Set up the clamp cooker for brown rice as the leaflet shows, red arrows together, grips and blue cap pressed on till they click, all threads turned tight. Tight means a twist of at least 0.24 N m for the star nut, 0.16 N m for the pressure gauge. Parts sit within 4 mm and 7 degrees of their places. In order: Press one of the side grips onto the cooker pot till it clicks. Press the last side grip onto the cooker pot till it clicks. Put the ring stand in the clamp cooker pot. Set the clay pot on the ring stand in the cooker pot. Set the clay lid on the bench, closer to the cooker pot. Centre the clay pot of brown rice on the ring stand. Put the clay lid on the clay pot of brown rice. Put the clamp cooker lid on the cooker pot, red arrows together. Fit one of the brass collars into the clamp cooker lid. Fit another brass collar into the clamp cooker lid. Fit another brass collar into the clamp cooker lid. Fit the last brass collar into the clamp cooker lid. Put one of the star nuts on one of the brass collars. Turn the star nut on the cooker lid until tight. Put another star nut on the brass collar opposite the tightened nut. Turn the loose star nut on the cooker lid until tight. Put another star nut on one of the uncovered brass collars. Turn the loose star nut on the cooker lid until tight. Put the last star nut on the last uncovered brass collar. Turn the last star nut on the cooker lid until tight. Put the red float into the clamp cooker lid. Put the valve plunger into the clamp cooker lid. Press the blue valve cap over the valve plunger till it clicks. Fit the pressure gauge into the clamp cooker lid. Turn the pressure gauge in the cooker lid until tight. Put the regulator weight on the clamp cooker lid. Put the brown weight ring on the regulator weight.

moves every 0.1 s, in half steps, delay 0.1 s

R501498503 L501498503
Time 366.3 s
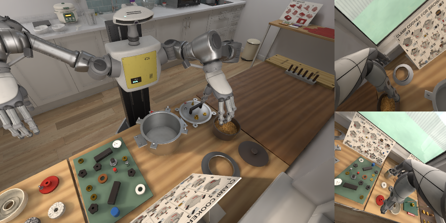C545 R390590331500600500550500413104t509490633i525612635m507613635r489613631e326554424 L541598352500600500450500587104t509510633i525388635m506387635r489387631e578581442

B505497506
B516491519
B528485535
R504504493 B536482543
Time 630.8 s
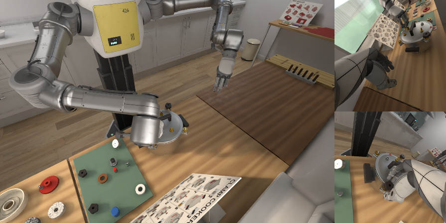C545 R485632341501600500498500600040t514523634i525579635m507579636r489543571e409564344 L564614411500600500530500595032t515473635i526426636m507425636r489457571e573536519

R499496502499388502500e608484535
R499496502498388504500e599462535
R497496501496388503500t500501500m500499500e584448529
R497496501496388503500t501505500i500497501m500495500e559452525
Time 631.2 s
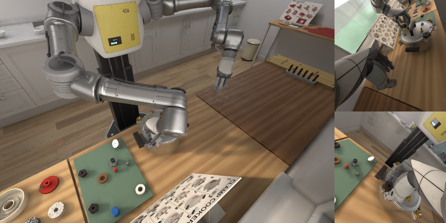C545 R485632341501600500427501568040t514523634i525579635m507579636r489543571e426557349 L564614411500600500530500595032t515473635i526426636m507425636r489457571e573536519

R496496503499390502500t501508500i500494501m500492500e542458518
R496496503499420502500t501505500i500490500m500494500
R497498501499462502500t500502500i500494500m500494500
Rt500503499i500498499m500498499
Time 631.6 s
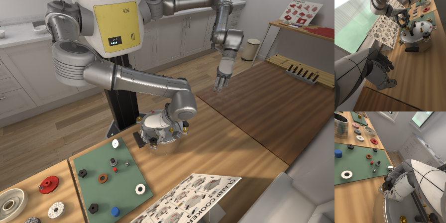C545 R485632341500600500402500519029t515527635i526572636m507572636r489543571e431551351 L564613411500600500530500595032t515473635i526426636m507425636r489457571e573536519

Rt502517496i499493498m500493497r500500498
Rt503529490i498487495m500488494r500500497
Rt504535487i498483495m499484493r500500497
R496498500498502499500t503533487r500500497
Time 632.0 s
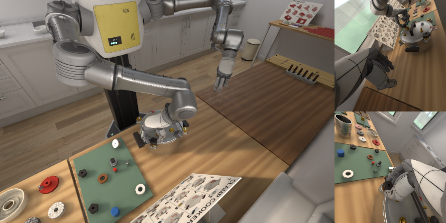C545 R485632341500600500402500519025t515530634i525572635m507571635r489543568e431551351 L564614411500600500530500595032t515473635i526426636m507425636r489457571e573536519

R494498499498528499500t503533487i498482494r500500497e505504503
R495498497500568500500t503532488r500500497
R495498497500594500500t503533487r500501497e498512499
R494498499501600498500t503533487r500501497
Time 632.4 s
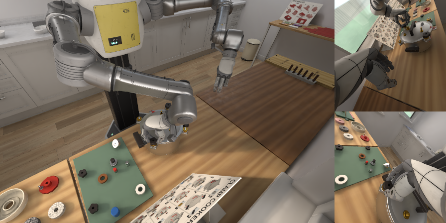C545 R485632341500600499417500555024t515530634i527571635m505569635r489544565e430552351 L564613411500600500530500595032t515473635i526426636m507425636r489457571e573536519

R494498499501600498500t503533487r500501497
R492496498501602498500t503533487r500501497e451502476
R491498500500602500500t503533487e437496473
R493498501501602498500t503533487r500501499e425492471
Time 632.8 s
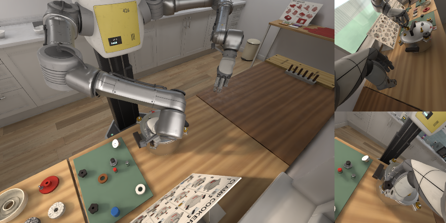C545 R486632341500600499465501594024t515530634i527571635m505569634r489545561e423552347 L564614411500600500530500595032t515473635i526426636m507425636r489457571e573535519

R493496501503602499500t503533487m501487495r500501499
R493496501501602498500t503534487
R492496502501602498500t503534487e409474479
R492496502502600496500t503533487
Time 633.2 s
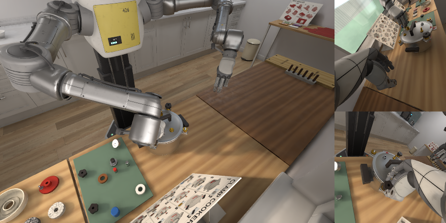C545 R485632340499600498543502590024t515530634i527571635m507569635r489546560e401547341 L564614411500600500530500595032t515473635i526426636m507425636r489457571e573536519

R493496505502574496500t503533487
R493496505t503534487
R495496504503510499500t503534487
Rt503534487
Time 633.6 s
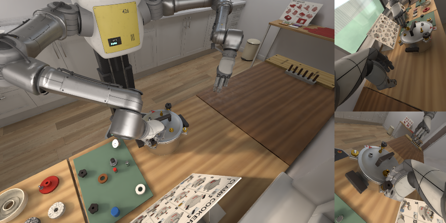C545 R485632340500600500569501572024t515530634i527571635m507569635r489546560e393543340 L564613411500600500530500595032t515473635i526426636m507425636r489457571e573536519

R497496505501504498500t503534487
R497496505500528500500t503534487e493478501
R497498505500564500500t503534487
R497496505500562500500t503534487
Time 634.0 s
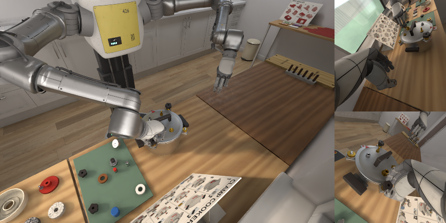C545 R485632340499600500578501563024t515530634i527571635m507569635r489546560e392542340 L564613411500600500530500595032t515473635i526426636m507425636r489457571e573536519

R497496505501534498500t504534486e503464504
Rt504534487
Rt504534487i496484495
Rt504534487
